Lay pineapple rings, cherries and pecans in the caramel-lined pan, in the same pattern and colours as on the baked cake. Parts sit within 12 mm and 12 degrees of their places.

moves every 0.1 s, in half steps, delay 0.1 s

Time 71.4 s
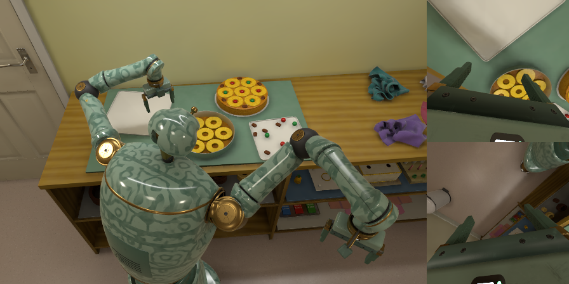C548 R592706334500600501413500549110e570670401 L440729511500600500584500554110e372693493

B500499503
B501497514
B501495528
B502492542
B503489554
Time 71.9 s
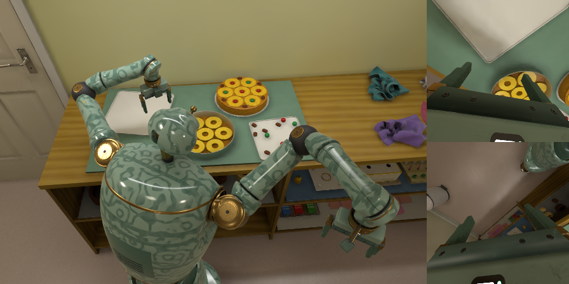C548 R595706340500600501411500546110e570670406 L435729510500600500582500558110e369693489

L500498500 B504487563
B504487569
B504487572
B504486571
B504487568
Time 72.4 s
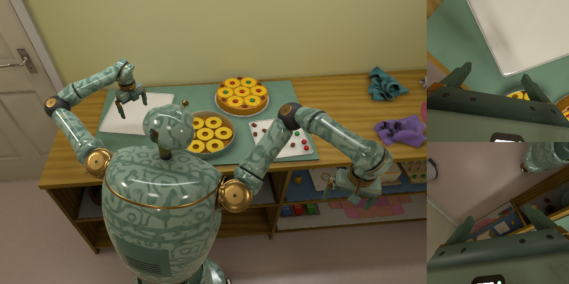C548 R604706375500600501403500523110e564670433 L408729503500600500566500575110e349693466

B503488561
B502490551
B502492538
B502495525
hold
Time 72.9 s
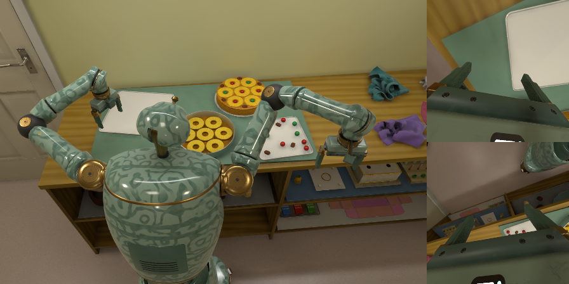C548 R605705407500600501400500502110e554670456 L387729491500600500548500588110e336693442

hold
hold
hold
hold
hold
R499500498
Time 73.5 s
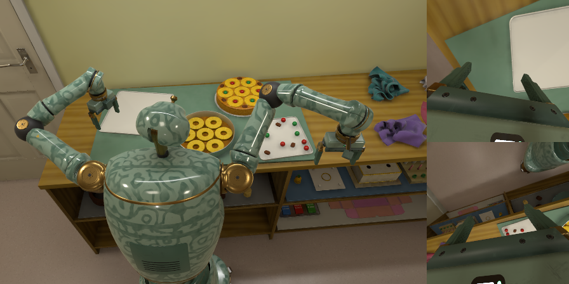C548 R605706410500600501400500500110e553670457 L385729490500600500547500588110e335693440

R497502495498500501500
R496504491493500504500
R494508486488500507500
R489510480485502510500e513528512
R486512475482502512500e517534513
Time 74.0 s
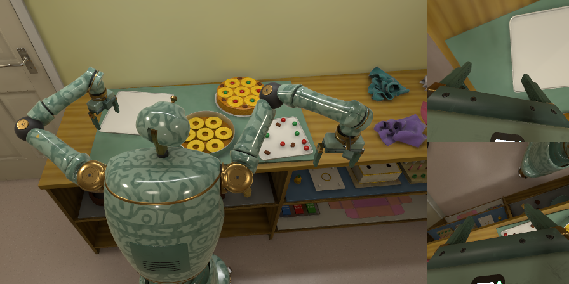C548 R603707408496600494400496501110e553671458 L385729490500600500547500588110e335693440

R485512473478502513500e515534512
R480510468475502516500e517540513
R475508464472504519500e523550513
R474504460469504521500e524556511
R470498457466506524500e526560509
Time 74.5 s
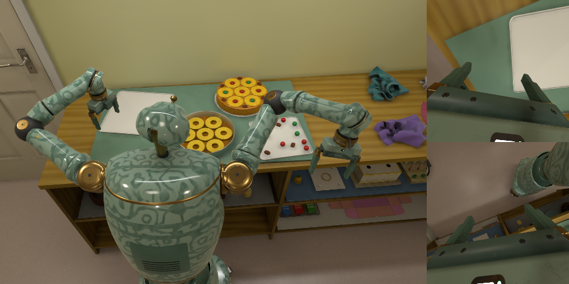C548 R598710399481594472402482506110e558682462 L385729490500600500547500588110e335693440

R465492455464508525500e530564504
R460486456463510527500e529566502
R458476457461514531500e530572498
R454466463460516533500e534578491
R452456470460518533500e533580484
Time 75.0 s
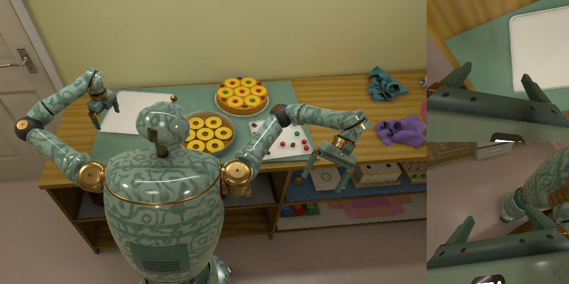C548 R588706387455571445411463525110e566700463 L385729490500600500547500588110e335693440

R448448478458522532500e534580476
R447442488458528532500e533580470
R448436500458532532500e536578460
R448430517458536532500e536576452
R447428533461540529500e536570444
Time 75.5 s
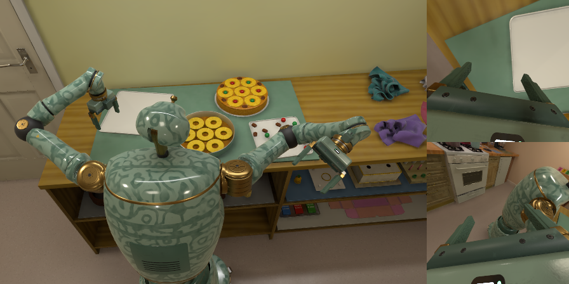C548 R573690384425529440434456561110e575722456 L385729490500600500547500588110e335693440

R451430551462544525500e534564435
R454436568461548520500e534556428
R458446584463552515500e533548424
R465458598464554509500e532538420
R472470610466556503500e529526417
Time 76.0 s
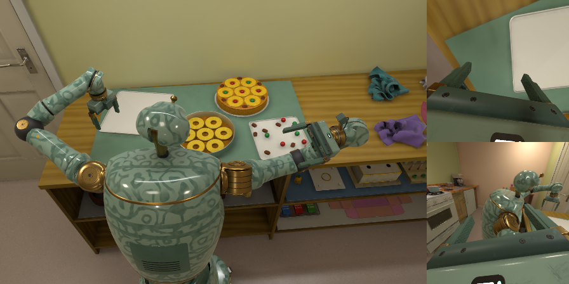C548 R561672403403496475477476594110e585738438 L385729490500600500547500588110e335693440

R477486620468556495500e529514417
R486506627468556487500e527502416
R493526639466558480500e525490422
R496546673454560473500
R495556683444550478500e518464474
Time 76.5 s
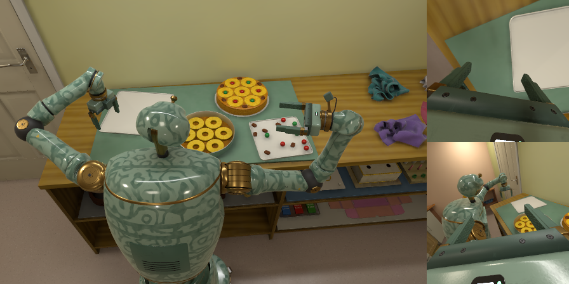C548 R556673439404507528529507596110e593741416 L385729489500600500547500588110e335693440

R493556664443540489500e508470508
R491556639447536496500e502476521
R488558613449534496500e502478523
R484562589446530493500e501476525
R481560563444528493500e501474525
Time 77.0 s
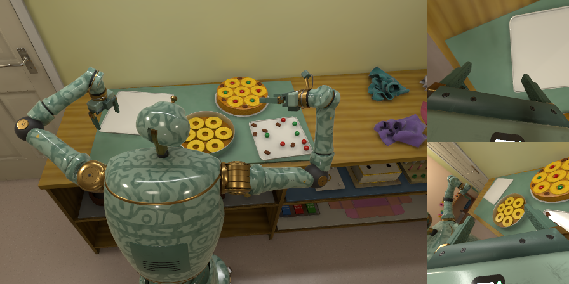C548 R553689479420538547560546565110e595732416 L385729489500600500547500588110e335693440

R481556540442530490500e500472523
R486556527441532490500e501468519
R495554519442534490500e502464515
R502554515447538490500
R509552513452542487500
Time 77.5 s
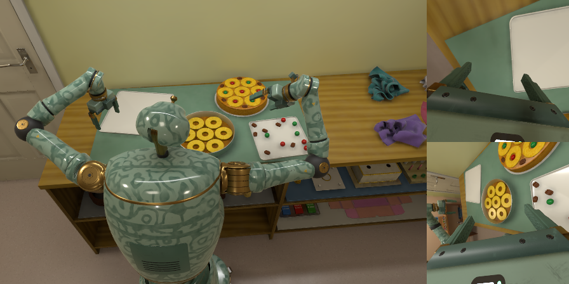C548 R550706489437568538576563513110e596724421 L385729490500600500547500588110e335693440

R517548507456544486500e501470502
R522548502458546486500e503468497
R527546499460546487500e503474497
R530544498464546486500e502478499
R533540494468546487500e501480498
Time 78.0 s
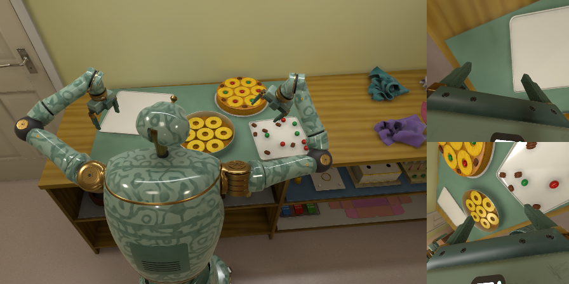C548 R556720491461588528576548456110e596717422 L385729490500600500547500588110e335693440

R536536489471546486500e502482492
R537534487475546487500e502482492
R534534489477544487500e502488494
R535530487478542488500e502488494
R533526484483538487500e502490492
